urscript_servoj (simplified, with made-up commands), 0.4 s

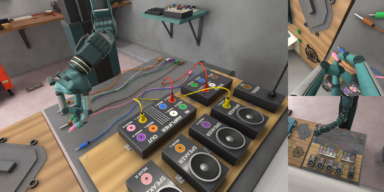R joints 34 -1 102 -51 -57 -105, 382 -324 87, 28 -41 -87, 8 91 -40, 21, tips 0 29 104, 12 7 151, -12 7 151. Torso joints 747. Base. Camera 791 -368 436, -63 48 -61, 65 76 -8
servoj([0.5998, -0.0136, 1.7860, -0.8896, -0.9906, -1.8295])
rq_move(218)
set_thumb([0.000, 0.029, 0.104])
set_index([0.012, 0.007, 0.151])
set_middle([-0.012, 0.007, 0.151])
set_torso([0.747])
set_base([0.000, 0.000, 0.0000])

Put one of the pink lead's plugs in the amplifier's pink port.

servoj([0.7230, 0.1000, 1.9543, -0.4578, -1.3575, -1.8854])
rq_move(245)
set_index([-0.001, -0.001, 0.143])
set_middle([0.001, 0.001, 0.143])
